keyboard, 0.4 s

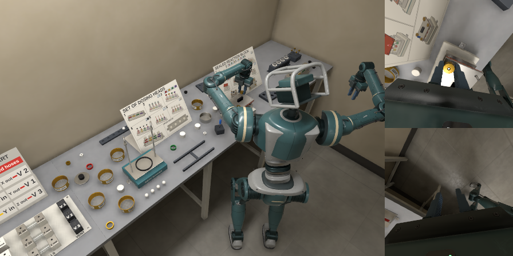R 1004 1073 1363, 0 100 0, 14 0 -99, 33. L 336 1129 1477, 1 100 0, 82 -1 -58, 25. Base. Camera 2094, 0 71 71, 100 0 0

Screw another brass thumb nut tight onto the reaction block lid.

L> f1 w1 z15
